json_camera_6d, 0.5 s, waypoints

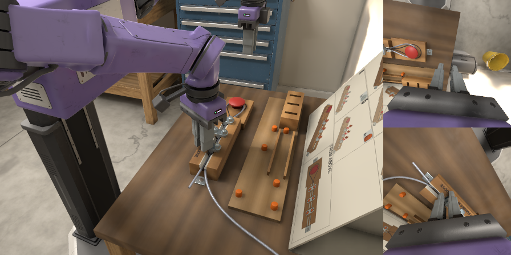R 27 33 641, 5 79 60, -59 -46 66, 12. L 169 -232 839, 5 80 60, 43 -56 71, 20. Base. Camera 472, -5 -80 -60
{"right": {"position": [0.027, 0.033, 0.641], "rotation": [-0.804, 0.392, -0.448, -0.593, -0.463, 0.658], "gripper": 0.012}, "left": {"position": [0.169, -0.232, 0.839], "rotation": [-0.903, -0.219, 0.371, 0.427, -0.563, 0.708], "gripper": 0.020}, "base": [0.000, 0.000, 0.000]}

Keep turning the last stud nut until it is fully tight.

{"right": {"position": [0.026, 0.026, 0.649], "rotation": [-0.938, -0.168, 0.304, 0.343, -0.582, 0.738], "gripper": 0.000}, "left": {"position": [0.169, -0.232, 0.839], "rotation": [-0.903, -0.219, 0.371, 0.427, -0.562, 0.708], "gripper": 0.020}, "base": [0.000, 0.000, 0.000]}
